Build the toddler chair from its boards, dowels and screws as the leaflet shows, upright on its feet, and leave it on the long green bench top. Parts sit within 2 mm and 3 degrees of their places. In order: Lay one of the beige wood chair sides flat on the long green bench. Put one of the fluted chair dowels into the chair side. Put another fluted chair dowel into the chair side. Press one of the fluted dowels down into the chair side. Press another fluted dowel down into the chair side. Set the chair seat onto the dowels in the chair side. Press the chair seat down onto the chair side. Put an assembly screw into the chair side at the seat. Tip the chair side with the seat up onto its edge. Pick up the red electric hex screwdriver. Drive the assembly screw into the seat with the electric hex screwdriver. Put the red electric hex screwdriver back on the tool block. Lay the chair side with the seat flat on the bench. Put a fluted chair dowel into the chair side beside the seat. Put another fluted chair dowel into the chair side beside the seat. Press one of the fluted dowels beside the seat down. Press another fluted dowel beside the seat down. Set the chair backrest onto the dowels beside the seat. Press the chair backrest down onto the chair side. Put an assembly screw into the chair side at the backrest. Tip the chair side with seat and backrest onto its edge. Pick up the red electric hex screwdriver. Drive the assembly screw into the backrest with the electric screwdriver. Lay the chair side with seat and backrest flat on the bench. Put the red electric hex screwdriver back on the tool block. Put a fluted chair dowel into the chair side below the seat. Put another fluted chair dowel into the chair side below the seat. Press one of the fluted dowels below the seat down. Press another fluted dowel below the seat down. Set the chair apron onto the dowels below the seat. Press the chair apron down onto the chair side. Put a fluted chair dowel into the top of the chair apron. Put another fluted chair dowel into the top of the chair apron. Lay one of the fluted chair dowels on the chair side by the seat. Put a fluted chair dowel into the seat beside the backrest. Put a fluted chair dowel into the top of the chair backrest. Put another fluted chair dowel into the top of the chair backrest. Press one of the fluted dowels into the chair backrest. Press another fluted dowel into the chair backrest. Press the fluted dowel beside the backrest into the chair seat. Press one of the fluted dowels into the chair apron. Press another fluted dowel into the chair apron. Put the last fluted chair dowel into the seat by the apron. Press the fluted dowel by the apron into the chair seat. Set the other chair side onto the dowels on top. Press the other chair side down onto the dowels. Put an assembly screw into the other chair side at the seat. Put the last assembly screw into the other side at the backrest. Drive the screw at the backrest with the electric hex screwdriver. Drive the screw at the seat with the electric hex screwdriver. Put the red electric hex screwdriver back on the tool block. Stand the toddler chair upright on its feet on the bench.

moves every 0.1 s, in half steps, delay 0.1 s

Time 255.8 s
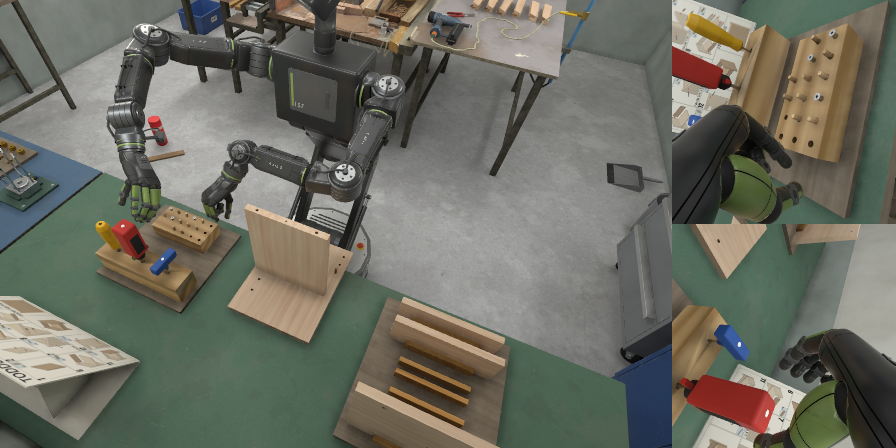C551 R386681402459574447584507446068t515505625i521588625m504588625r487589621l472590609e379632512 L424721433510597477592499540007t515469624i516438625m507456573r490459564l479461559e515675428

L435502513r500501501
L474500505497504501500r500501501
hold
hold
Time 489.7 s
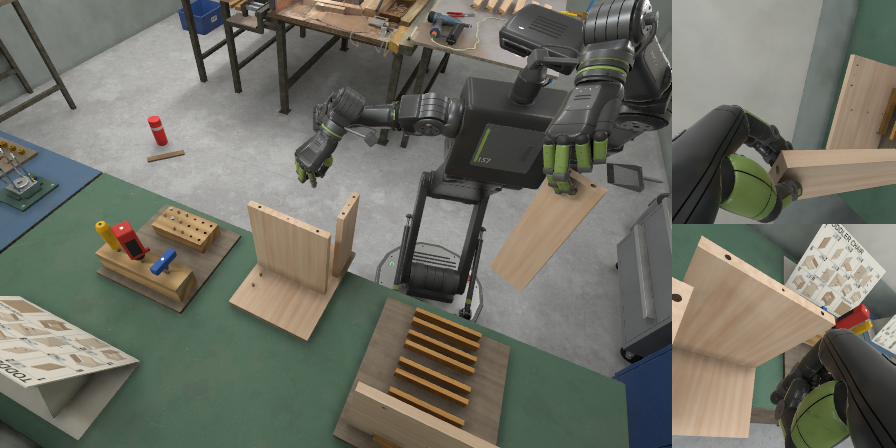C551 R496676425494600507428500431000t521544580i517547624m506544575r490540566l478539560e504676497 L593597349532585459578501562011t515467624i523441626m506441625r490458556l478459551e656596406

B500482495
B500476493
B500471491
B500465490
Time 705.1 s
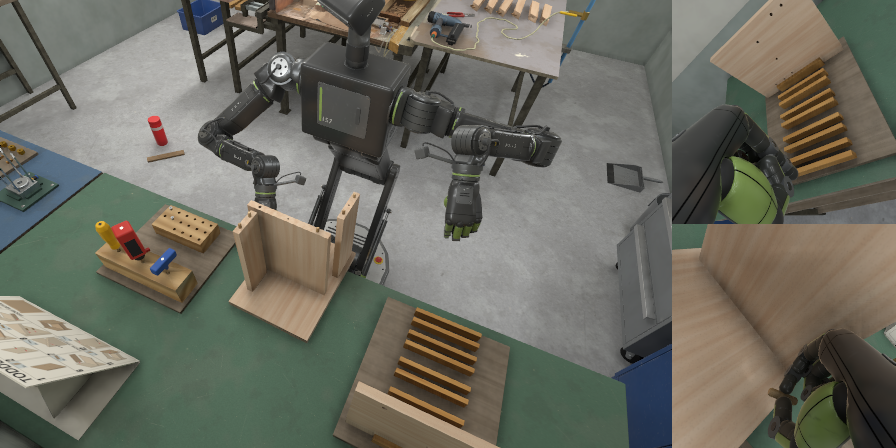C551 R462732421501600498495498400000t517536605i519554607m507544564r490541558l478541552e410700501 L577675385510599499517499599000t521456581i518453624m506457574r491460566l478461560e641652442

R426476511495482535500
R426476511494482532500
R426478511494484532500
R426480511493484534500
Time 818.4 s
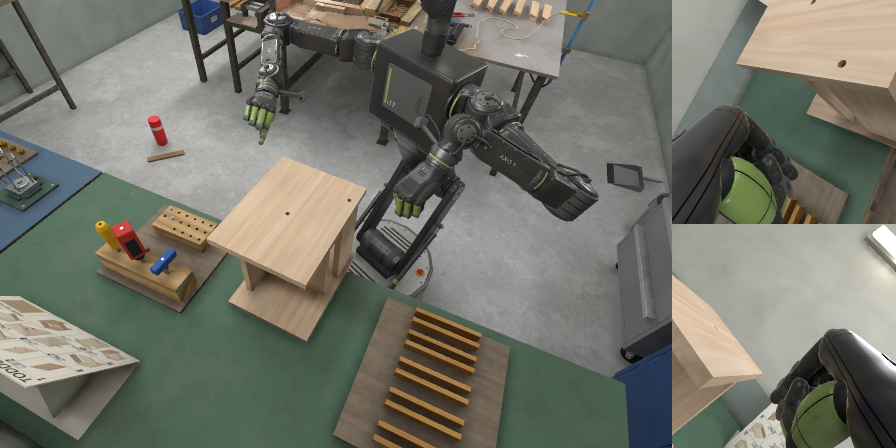C551 R457662448479564426515427433000t521544580i517548625m506544575r490540566l478539560e461646574 L551667394506600493585499553000t521456580i518453624m506456574r490460567l478461559e638646391

R495524470
R502502494
hold
hold
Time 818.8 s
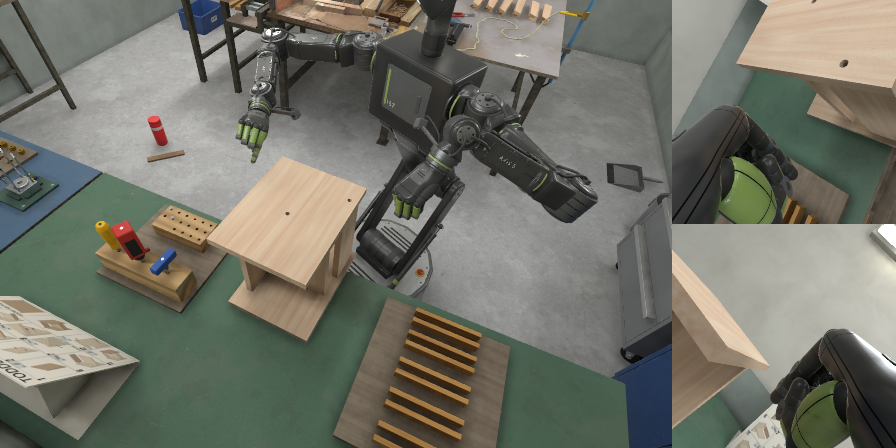C551 R453669440478563425516427434000t521544580i517548625m506544575r490540566l478539560e459653567 L551667393506600493585499553000t521456580i518453624m506456574r490460567l478461559e638646391

hold
hold
R498498499 L498500499
R497498501 L498500499
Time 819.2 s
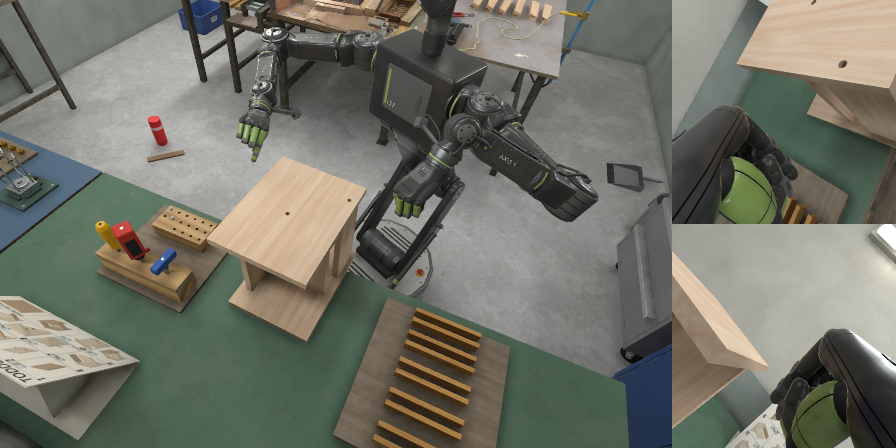C551 R453668440478563425516427434000t521544580i517548625m506544575r490540566l478539560e459653567 L551666393505600493585499553000t521456580i518453624m506456574r490460567l478461559e638646391

hold
hold
hold
Rt500500506i499506502
Rt499494525i498523504
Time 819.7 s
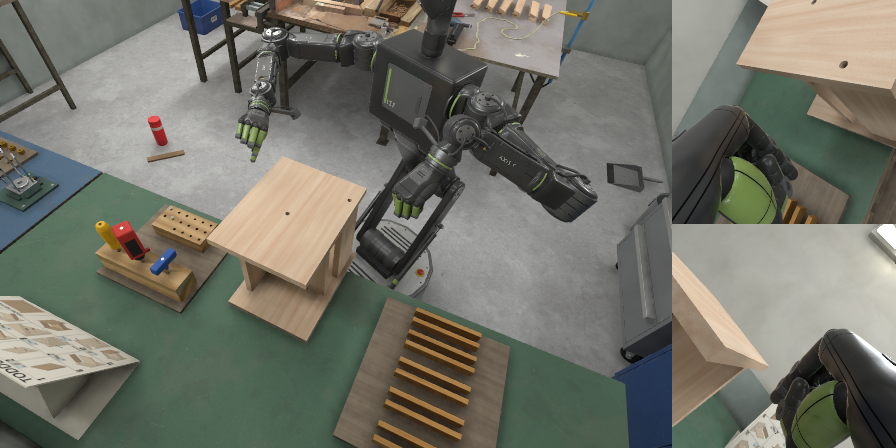C551 R453668440478563425516427434000t521544580i517548625m506544575r490540566l478539560e459653567 L551667393505600493585499553000t521456580i518453624m506456574r490460567l478461559e638646391

Rt496473541i497542502
Rt495449535i499547498l501500500
Rt496453517i500534495
Rt498470501
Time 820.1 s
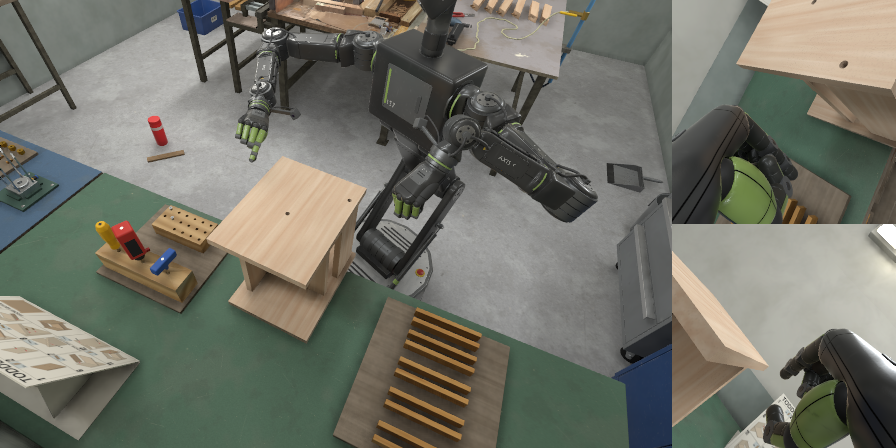C551 R453668440478563425516427434033t517519622i515589628m506544575r490540566l478539560e459653567 L551667393505600493585499553000t521456580i518453624m506456574r490460567l478461559e638646391

Rt499488497
Rt500495499
hold
B501499500
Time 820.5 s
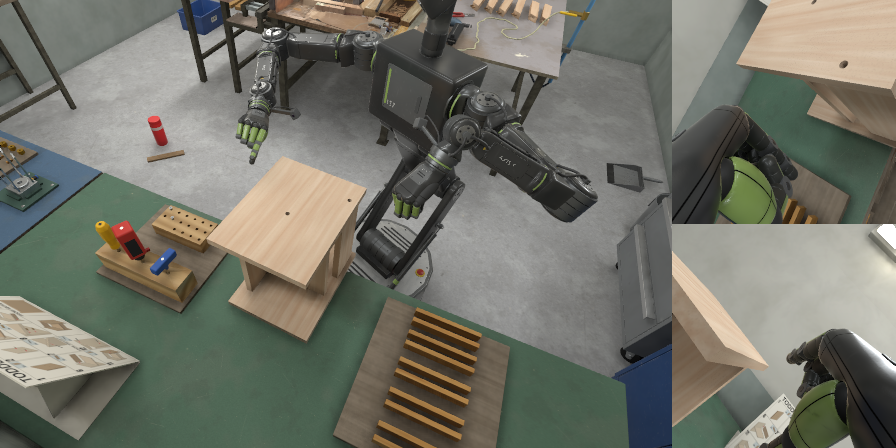C551 R453668440478563425516427434069t515488623i515601625m506544575r490540566l478539560e459653567 L551667393505600493585499553000t521456580i518453624m506456574r490460567l478461559e638646391

B504494506
B511486517
B519475530
B527466541
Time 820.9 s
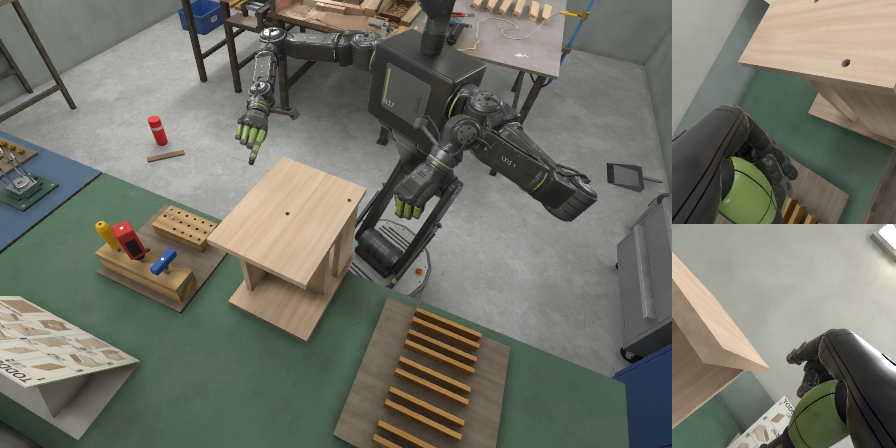C551 R453668439479563425517427434070t515488623i515601625m506544575r490540566l478539560e454653565 L551667393505600493584499554000t521456580i518453624m506456574r490460567l478461559e637646393

B533458550
B537454557
B539451560
B540451561
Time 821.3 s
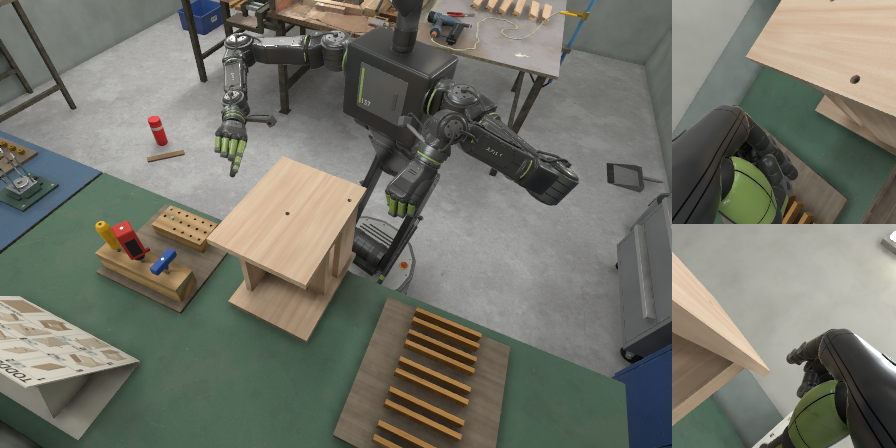C551 R441668424491563423527427438070t515488623i515601625m506544575r490540566l478539560e427653550 L545667394507600494575499566000t521456580i518453624m506456574r490460567l478461559e632646405

B538453558
B534458553
B529463545
B523471535
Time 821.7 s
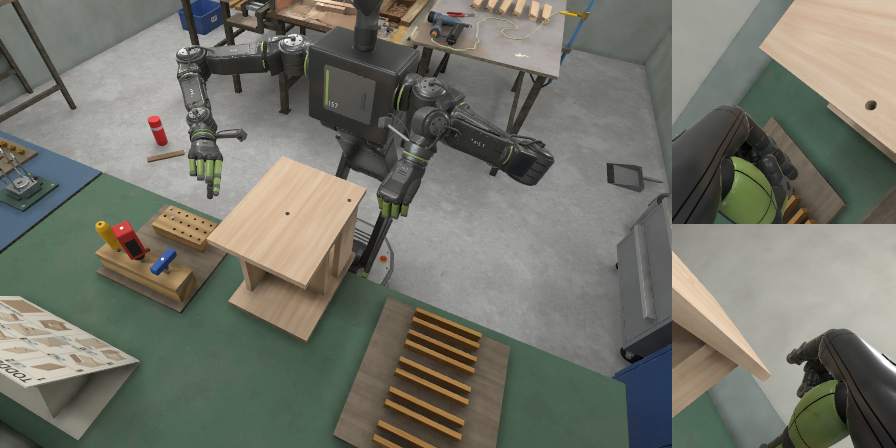C551 R433669404505563422537427443070t515488623i515601625m506544575r490540566l478539560e397653526 L540667393508600495562499578000t521456580i518453624m506456574r490460567l478461559e624646420

L509498504500500500500 B515480524
B507491511
hold
R507494503
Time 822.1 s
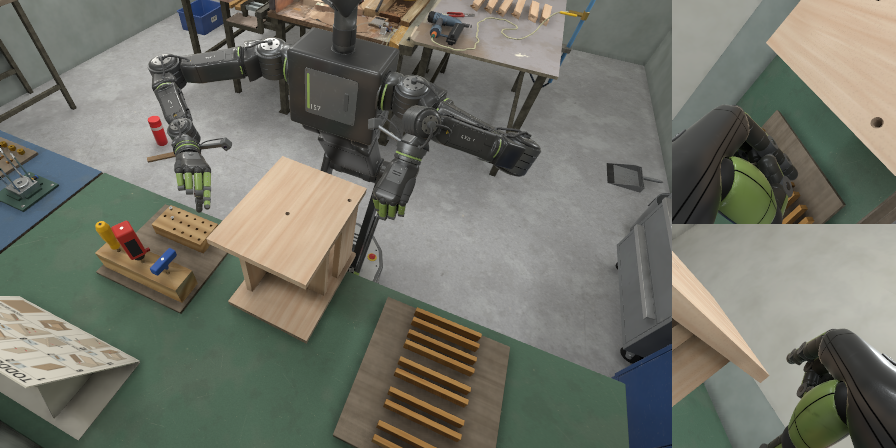C551 R430669395511563423541427446070t515488623i515601625m506544575r490540566l478539560e385653514 L538667392509600496556499583000t521456580i518453624m506456574r490460567l478461559e620646427

hold
hold
hold
hold
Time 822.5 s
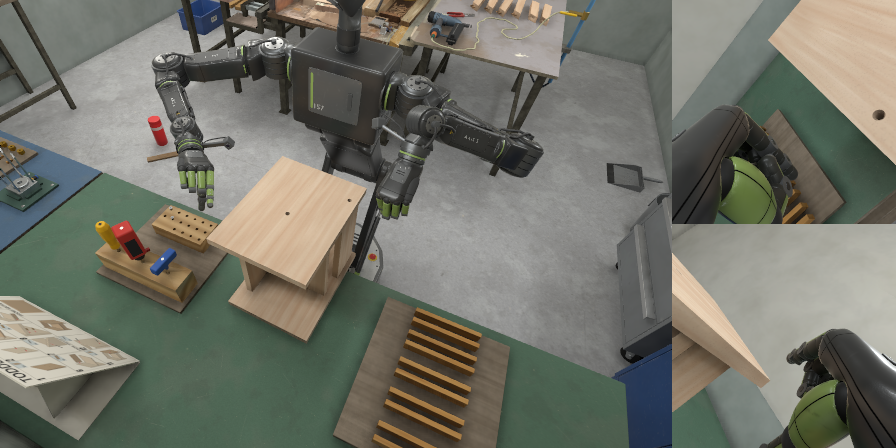C551 R431668396510563423542427446070t515488623i515601625m506544575r490540566l478539560e385653514 L540667392508600496556499583000t521456580i518453624m506456574r490460567l478461559e620646426

hold
hold
hold
hold
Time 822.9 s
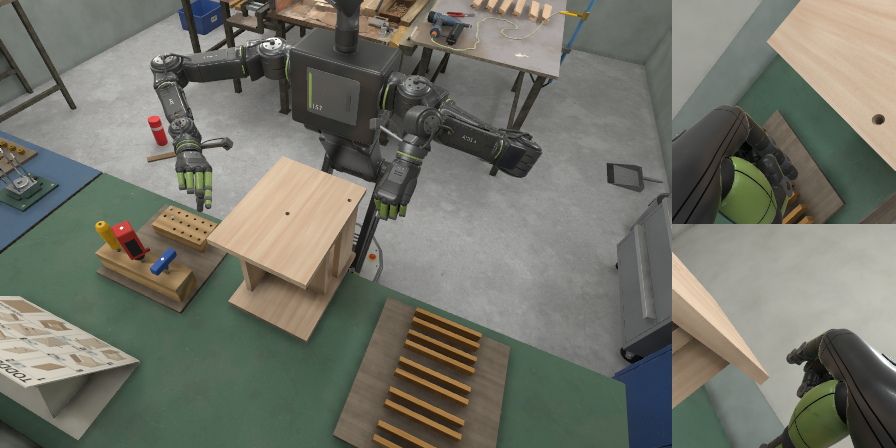C551 R431668396511563423542427446070t515488623i515601625m506544575r490540566l478539560e385653514 L539667392508600496556499583000t521456580i518453624m506456574r490460567l478461559e620646426

hold
hold
hold
hold
hold
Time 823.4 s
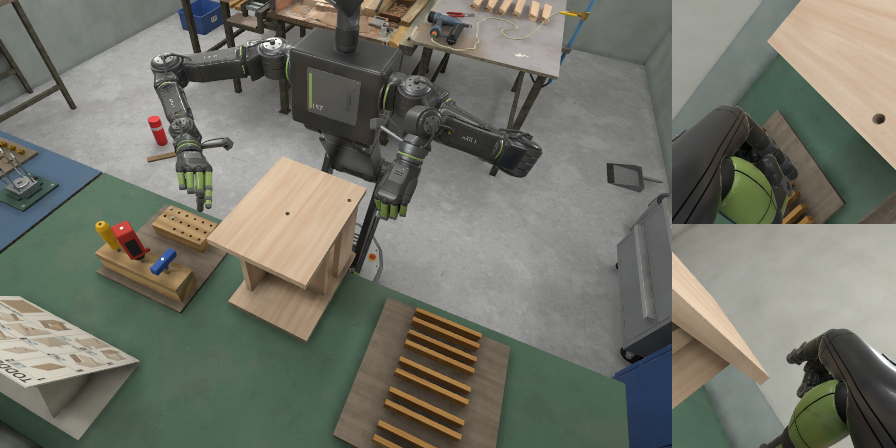C551 R431668396511563423542427446070t515488623i515601625m506544575r490540566l478539560e385653514 L539667392508600496556499583000t521456580i518453624m506456574r490460567l478461559e620646426

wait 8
R499540504498500499500t500508501i500497500
R498574506t500516501i500489500
R496560505499500497500t500515498
R497520503t500512493i500494498
